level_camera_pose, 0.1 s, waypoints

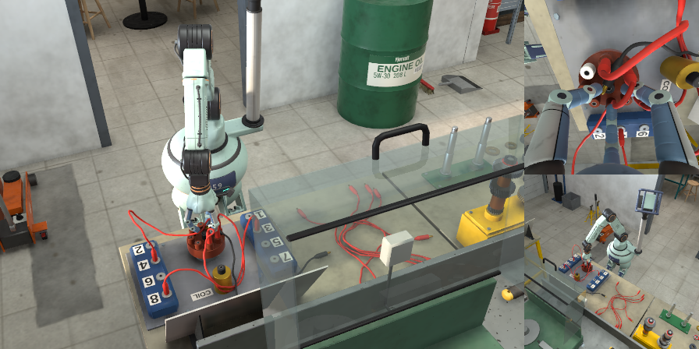R -210 1147 1250, 0 100 0, -22 0 -98, 33, tips 0 -24 147, 21 12 147, -22 13 147. Base. Camera 1280, -2 60 80, 100 3 0
R447787562500600500478500402033t500500500i500500500m500500500 B500500500

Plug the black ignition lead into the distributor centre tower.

R447787562500600500478500402034t500499500m498501501
